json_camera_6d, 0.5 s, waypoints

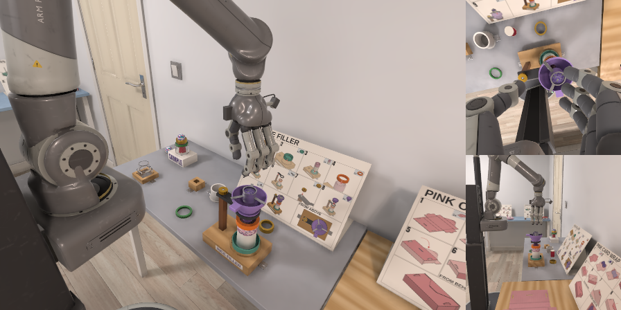R 35 10 665, 0 89 47, 55 39 -74, 61, tips 0 -43 176, 30 41 178, 0 41 178, -30 41 178. Camera 654, 3 -87 -49
{"arm": {"position": [0.035, 0.010, 0.665], "rotation": [0.835, -0.255, 0.487, 0.550, 0.390, -0.739], "gripper": 0.061, "thumb": [0.000, -0.043, 0.176], "index": [0.030, 0.041, 0.178], "middle": [0.000, 0.041, 0.178], "ring": [-0.030, 0.041, 0.178]}}

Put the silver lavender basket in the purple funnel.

{"arm": {"position": [0.009, -0.047, 0.727], "rotation": [0.836, -0.247, 0.490, 0.548, 0.424, -0.721], "gripper": 0.069, "thumb": [0.000, -0.048, 0.176], "index": [0.030, 0.045, 0.178], "middle": [0.000, 0.046, 0.178], "ring": [-0.030, 0.046, 0.178]}}
